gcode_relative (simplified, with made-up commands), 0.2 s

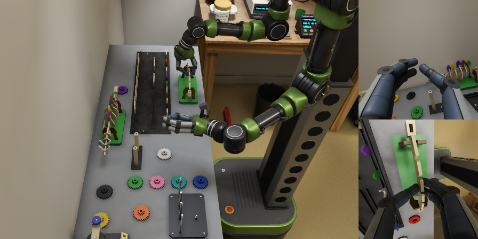R 415 -175 971, -21 3 -98, -98 1 21, 0, tips 0 -4 143, 12 11 146, -12 10 149. L 524 282 1128, 99 -6 12, -1 -94 -34, 3, tips 0 11 146, 12 -10 147, -12 -10 147. Base. Camera 549 1067 1945, -6 -69 -72, -100 4 5

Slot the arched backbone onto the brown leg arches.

T1 G91 G1 X-0.7 Y0.5 Z-3.6 A-0.2 B0.0 C0.0 S0.0
T2 G91 G1 X0.0 Y0.0 Z0.0 A0.0 B0.0 C0.0 S2.8
